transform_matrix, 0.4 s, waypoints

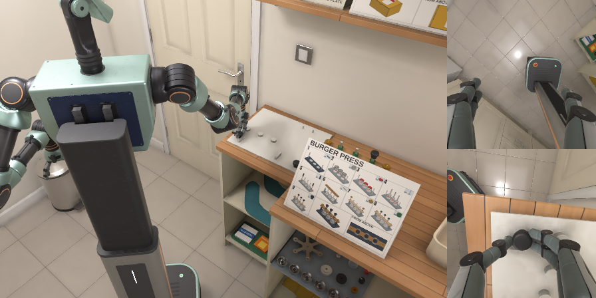R 504 -476 35, 0 0 -100, 83 -56 0, 25, tips 0 -21 145, 12 20 146, -12 21 146. L 215 282 127, 0 0 -100, 0 -100 0, 126, tips 0 75 145, 12 -74 147, -12 -74 147. Base. Camera -924 -302 1203, 75 -5 -66, -9 -100 -3
right matrix: 0.556 0.831 -0.001 0.504 0.831 -0.556 -0.005 -0.476 -0.005 0.002 -1.000 0.035; gripper: 0.025; thumb: 0.000 -0.021 0.145; index: 0.012 0.020 0.146; middle: -0.012 0.021 0.146
left matrix: 1.000 -0.001 0.002 0.215 -0.001 -1.000 0.000 0.282 0.002 0.000 -1.000 0.127; gripper: 0.126; thumb: 0.000 0.075 0.145; index: 0.012 -0.074 0.147; middle: -0.012 -0.074 0.147
base: 0.000 0.000 0.000

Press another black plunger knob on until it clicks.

right matrix: 0.504 0.864 0.004 0.505 0.864 -0.504 0.002 -0.477 0.004 0.002 -1.000 0.063; gripper: 0.008; thumb: 0.000 -0.005 0.140; index: 0.012 0.007 0.142; middle: -0.012 0.008 0.142
left matrix: 1.000 -0.001 0.003 0.215 -0.001 -1.000 -0.001 0.282 0.003 0.001 -1.000 0.127
